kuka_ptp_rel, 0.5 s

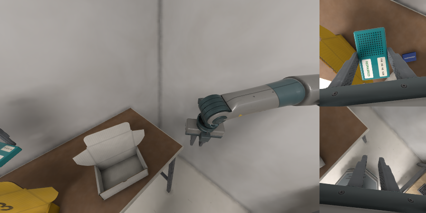R joints 102 45 -105 139 -104 84 -72, 474 -199 227, 25 -6 -97, -21 -98 0, 28. L joints 111 89 -97 118 -88 100 -80, 431 547 307, 6 6 -100, 94 -33 4, 70. Torso joints 817. Base. Camera 141 -5 705, 79 -6 -61, -8 -100 0

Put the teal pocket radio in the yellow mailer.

R: PTP_REL {A1 -0.12, A2 -0.01, A3 -0.07, A4 -0.05, A5 -0.15, A6 -0.05, A7 -0.01}
L: PTP_REL {A1 6.76, A2 13.33, A3 8.52, A4 9.17, A5 6.26, A6 11.68, A7 -23.33}
L: GRIP(64.6)
SET_torso({t1 0.9})
